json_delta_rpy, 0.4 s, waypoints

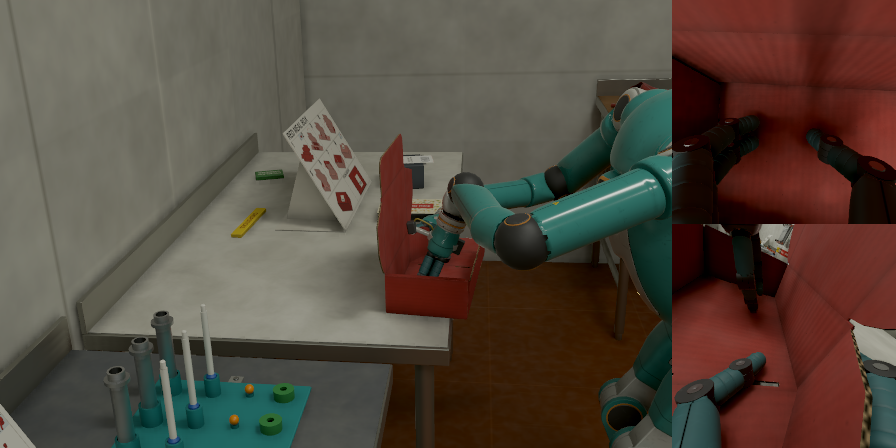R 557 -60 825, 37 89 -26, 87 -23 44, 45, tips 0 -27 144, 12 39 147, -12 32 146. L 538 95 822, 39 4 -92, -8 -99 -7, 47, tips 0 31 144, 12 -33 146, -12 -33 146. Base. Camera 435 1627 1548, 17 -92 -35, -99 -16 -5

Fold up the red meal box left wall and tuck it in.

{"right": {"position": {"x": -4.1, "y": -18.2, "z": 11.9}, "rotation": {"roll": -2.6, "pitch": 1.0, "yaw": 1.5}, "grip": 0.50, "thumb": {"thumb_x": 0.0, "thumb_y": -15.6, "thumb_z": 1.7}, "index": {"index_x": 0.0, "index_y": 2.6, "index_z": -0.5}, "middle": {"middle_x": 0.0, "middle_y": 9.2, "middle_z": 0.5}}, "left": {"position": {"x": 0.6, "y": 3.4, "z": -11.6}, "rotation": {"roll": 0.8, "pitch": 0.7, "yaw": 0.2}, "grip": 0.42, "thumb": {"thumb_x": 0.0, "thumb_y": 5.6, "thumb_z": 1.9}, "index": {"index_x": 0.0, "index_y": -0.1, "index_z": -0.1}, "middle": {"middle_x": 0.0, "middle_y": 0.5, "middle_z": 0.5}}, "base": {"forward": 0.0, "left": 0.1, "turn_left": 0.0}}
